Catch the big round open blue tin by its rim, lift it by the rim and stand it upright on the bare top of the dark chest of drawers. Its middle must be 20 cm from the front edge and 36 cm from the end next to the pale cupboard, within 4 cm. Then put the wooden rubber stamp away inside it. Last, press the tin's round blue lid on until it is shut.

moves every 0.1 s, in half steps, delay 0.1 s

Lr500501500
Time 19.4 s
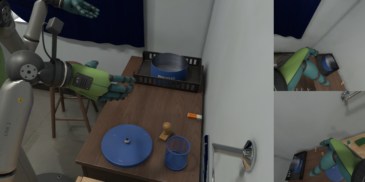C540 R482586371535541584586522453096t515488623i521606624m504606625r487607622l472604602e410629302 L442601525580532449455475414096t515512623i521394624m504394625r487393622l472396602e352652505

L512504499501498503500t500494501i500506501m500506500r500506500l500504502
L531512500503494504500t500489501i500511501m500512500r500512500l500509504
L555524501505488507500t500489501i500512501m500512500r500512500
L576532501508482511500t500488500i500512500m500512500r500512500
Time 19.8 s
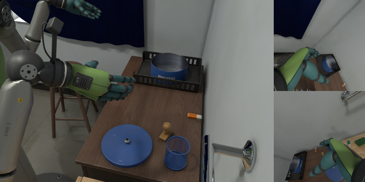C540 R482586371535541584586522453096t515488623i521606624m504606625r487607622l472604602e410629302 L449604526581535453460476412083t515502624i521405626m504404625r487404622l472403606e355651506

L588536500509480513500t500488500i500511500m500512500r500512500l501505503
L594538501511478514500t500488500i500511500m500512500r500512500l501509503
L596538502511478514500t500498500i500501500m500503500r500506500l501510503
L597538500511478514500t500487500i500505500m500502500r500505500l500510501
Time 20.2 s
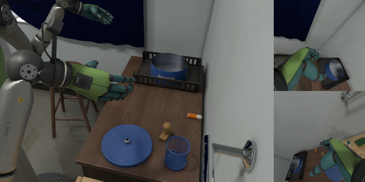C540 R482586371535541584586522453096t515488623i521606624m504606625r487607622l472604602e410629302 L469612526583547469476479405058t515490624i521417626m504417625r488417622l473412609e366649510

L597540500508478515500t500499500i500503500m500503500l500503500
L594538501508478515500t500497500m500505500r500503500l500504500e578480506
L596538502511478514500t500499500m500501500r500502500
L596538502511480514500t501481497i500509499m500503499
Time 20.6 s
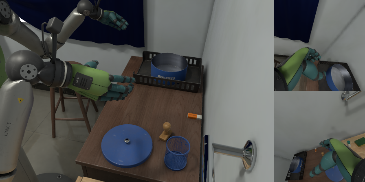C540 R482586371535541584586522453096t515488623i521606624m504606625r487607622l472604602e410629302 L490621527580558486494484401052t515486625i521420626m504420625r488420622l473418609e384645511

L597540500509480513500t500499500i500502500m500502500
L597540500509478513500t500491498i500506499m500505499
L595540499509478513500t499509501i500497500m500501500e592472464
L595540499509480513500e592466461
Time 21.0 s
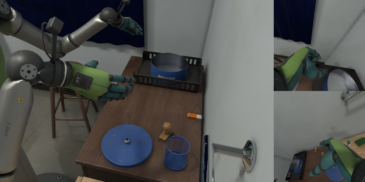C540 R482586371535541584586522453096t515488623i521606624m504606625r487607622l472604602e410629302 L511630528575566502510492401038t515477623i521425625m504423625r488421622l473419609e404640505

L588538500509482513500e584464458
L577532499507484513500e577462459
L559526499504486509500
L541518499504490506500
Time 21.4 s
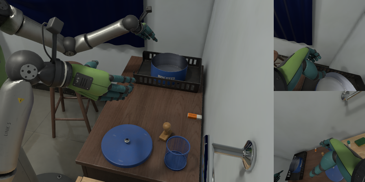C540 R482586371535541584586522453096t515488623i521606624m504606625r487607622l472604602e410629302 L527637528567572515523499403047t515484624i521422625m504422625r488421622l473419609e420632496

L523510498
L509504500
hold
hold
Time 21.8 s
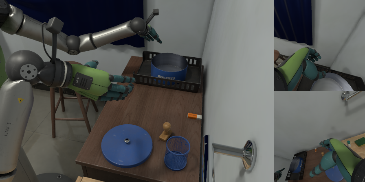C540 R482586371535541584586522453096t515488623i521606624m504606625r487607622l472604602e410629302 L530639528566573517525500403047t515484624i521422625m504422625r488421622l473419609e423630494

hold
L504522497t500496500i500503500m500503500r500503500l500502500
L512548495t500490500i500509500m500508500r500509500l500508500
L520572492t500488500i500511500m500511500r500512500l500511500
L523584494t500488500i500511500m500511500r500512500l500511500
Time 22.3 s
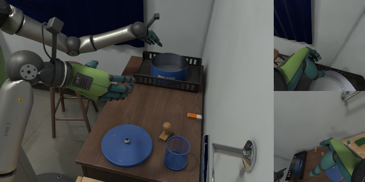C540 R482586371535541584586522453096t515488623i521606624m504606625r487607622l472604602e410629302 L532648527566573517524500403032t515476624i521430625m504429625r488429622l473426609e423631492

L525582499t500499500i500502500m500501500r500505500l500506500
L526572502t501490497i500505498m500502499r500505500l500506500
L521552504t500499500i500502500m500502500r500502500l500502500
L514534503t500497500r500503500l500504500
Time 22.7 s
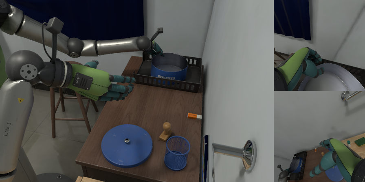C540 R482586371535541584586522453096t515488623i521606624m504606625r487607622l472604602e410629302 L537663527566573517524500403018t515468623i521436624m504434624r488436622l473434609e427630487

L508516502t500500501i500501501m500503501l500502500
Lt500497499i500501500m500501500
Lt502482494i500509497m500505498
Lt500500501i500501500m500502500
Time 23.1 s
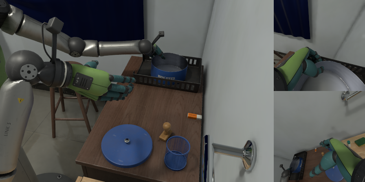C540 R482586371535541584586522453096t515488623i521606624m504606625r487607622l472604602e410629302 L538666528566573517524500403011t515464623i521439625m504437625r488438622l472436609e428629487

Lt500497500i500502500m500501500r500504500l500503500
L499500502t501489496i500506498m500503499l500504500
Lt504470485i499517494m500509497r500505500l500505500
Lt499502502i500501501m500503501r500504500l500504500
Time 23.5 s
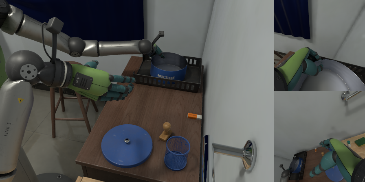C540 R482586371535541584586522453096t515488623i521606624m504606625r487607622l472604602e410629302 L538666528566573517524500403000t516456621i521443624m504441624r488441622l472440609e428629487

Lt500506502i500497501m500497501r500502499l500501500
Lt501490496i500505498m500501499r500504498
Lt504471484i499516493m500509496r501506498
Lt503473486i499515494m500509497r501504499l500503500
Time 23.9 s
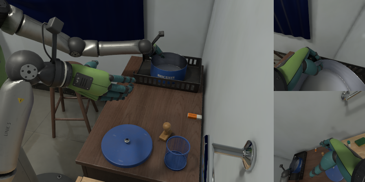C540 R482586371535541584586522453096t515488623i521606624m504606625r487607622l472604602e410629302 L538666528566573517524500403000t516456622i521444624m504442624r487443621l472441609e428629487

Lt503477489
Lt504473486i499515494m501507497r501506498
Lt505470482i499517492m501508496
Lt505468481i500519492m501509496r500507497
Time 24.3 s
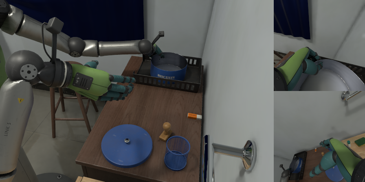C540 R482586371535541584586522453096t515488623i521606624m504606625r487607622l472604602e410629302 L538666528566573517524500403000t515456622i519444624m504443624r488443622l472444609e428629487

Li501520491m501510496
L500498500
L500478500494498499500t506468480
L499452502488500496500
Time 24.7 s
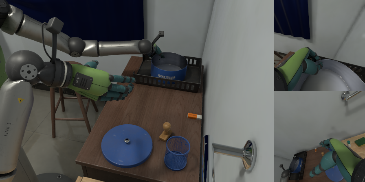C540 R482586371535541584586522453096t515488623i521606624m504606625r487607622l472604602e410629302 L538664528566573516525499403000t516456622i519444624m505443624r487444621l472444609e428629487

L501422503485500495500e497490523
L497404501484502496500
L495396488488508496500
L486408470494512499500t505466479i500517492r501505498
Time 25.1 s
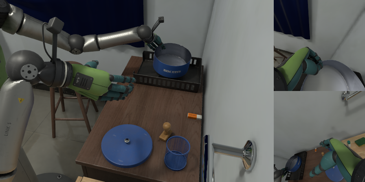C540 R482586371535541584586522453096t515488623i521606624m504606625r487607622l472604602e410629302 L538645527568573508522489403000t516457623i519445624m505443624r487444621l472444609e427627491

L476442441496512498500
L467476416498512499500
L460498401498512499500i503518491
L460502399498512499500e470542480
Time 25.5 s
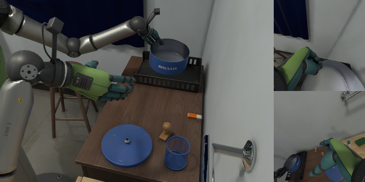C540 R482586371535541584586522453096t515488623i521606624m504606625r487607622l472604602e410629302 L531638511569573501513489402000t515457623i518445624m505443624r487443621l472444609e423634489

L458504398498512499500e472538479
L460504399498512499500t505465479i496513494e474534476
L460504401498510499500t506464478i495511495m499510495e477532470
L460506399497510501500e479530467
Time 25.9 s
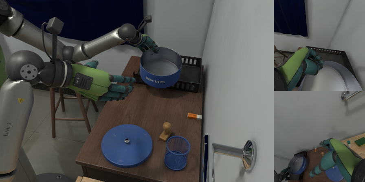C540 R482586371535541584586522453096t515488623i521606624m504606625r487607622l472604602e410629302 L522639489569573496505489401000t514458623i521446623m505442625r487442622l472444609e417641484

L460508401497512501500i499514494e479528467
L461516404498512499500e476528468
L468546421498508499500e469530473
L480572447497506501500e463530481
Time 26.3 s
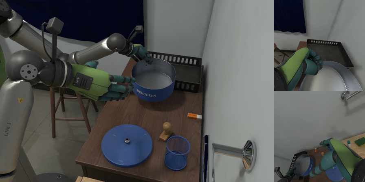C540 R482586371535541584586522453096t515488623i521606624m504606625r487607622l472604602e410629302 L514644469568573491498489401000t514458622i522447624m503443625r487442622l472444609e411647477

L490582475e464526491
L496574491t509465479e470520498
L498556499e478512500
L500536500e487508500
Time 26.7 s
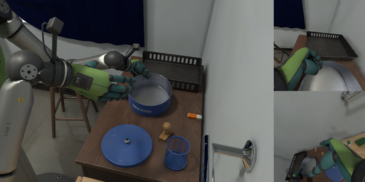C540 R482586371535541584586522453096t515488623i521606624m504606625r487607622l472604602e410629302 L513659466568573489496489401000t514458623i522446624m503443625r487443621l472444609e405652476

L500516500
hold
L498498499498500499500
hold
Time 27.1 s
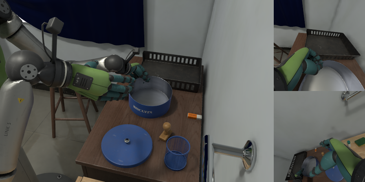C540 R482586371535541584586522453096t515488623i521606624m504606625r487607622l472604602e410629302 L513662465568573489496488401000t515457623i522446624m503443624r487444621l472444609e404652476

L500500500
L500504500
L500508500
L498510499
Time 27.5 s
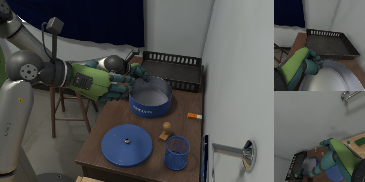C540 R482586371535541584586522453096t515488623i521606624m504606625r487607622l472604602e410629302 L513663466568573489496488401000t515457623i522446624m503444624r487444621l472444609e404652476

L500510500t508465478i498515492
L500510500
L500512500
L500512500
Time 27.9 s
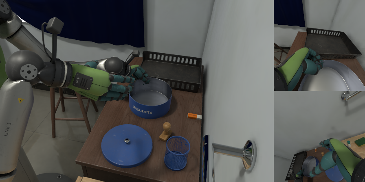C540 R482586371535541584586522453096t515488623i521606624m504606625r487607622l472604602e410629302 L513665466568573489496488401000t516457622i525446624m503444624r487444621l472444609e403653476

L500510500
L500510500i495517492
L498512499
L500498500
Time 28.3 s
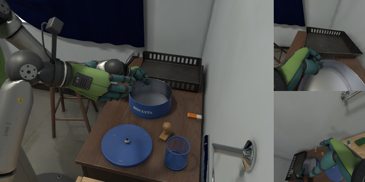C540 R482586371535541584586522453096t515488623i521606624m504606625r487607622l472604602e410629302 L513666466568572489496488401000t517457622i525445624m503444624r487445621l472444609e403653475

L500498500
hold
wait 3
L500496500t505472485i495515493m501508496r501503499
Lt502488495i498506498m501503498r500501500
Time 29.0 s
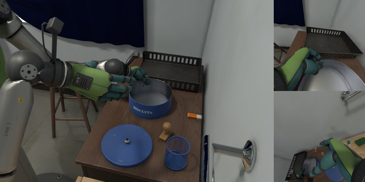C540 R482586371535541584586522453096t515488623i521606624m504606625r487607622l472604602e410629302 L513666466568573489496488401000t517457622i525445624m503444624r487445621l472444609e403653475

L500494500t500501500i501500500m500499500r500499500
L500490500t500501500i501499500r500499500l500498500
L500474500t500501500i501498500m499498500r500498500l500497500
L500456500t500501500i500498500m500498500r500497500l500496500
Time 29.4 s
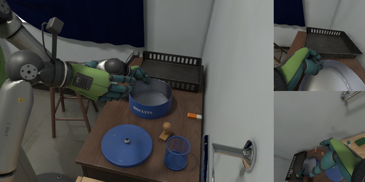C540 R482586371535541584586522453096t515488623i521606624m504606625r487607622l472604602e410629302 L513665466568573489496488401002t516459623i526444624m503442624r487444621l472443609e403653475

L500430496t500506500i501495500m500495500r500494500l500494500
L501416489t500515501i499488501m500489501r500490500l500490500e536480496
L505424460502502501500t499519501i499483501m500484501r500490500l500485500e547472497
L510446427504504502500t499521501i497481501m501483501r500487501l500485500e550468485
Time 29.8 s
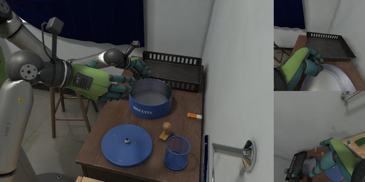C540 R482586371535541584586522453096t515488623i521606624m504606625r487607622l472604602e410629302 L513649464568572488496488401019t516469624i526435625m503434625r487436621l472435610e411649474

L512474405506506501500t499520500i498480500m501482500r500484501l499480500e542476461
L513494395506506501500t500519500i497481500m501482500r500479500l500482499e532484442
L512506392506506501500t500516500i498485500m500485500r500484500l501486498e525486434
L514508388506506501500i498493500m500492500r500487499l501492497e525482430
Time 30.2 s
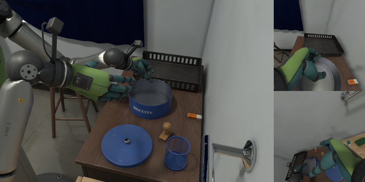C540 R482586371535541584586522453096t515488623i521606624m504606625r487607622l472604602e410629302 L515644443567574489492492401067t515493624i523410625m504412625r487415622l471410609e418644463

L514508393504506502500e522480430
L513506390504506502500e529470438
L514504393506506501500e539456455
L513504395506506501500e546446463
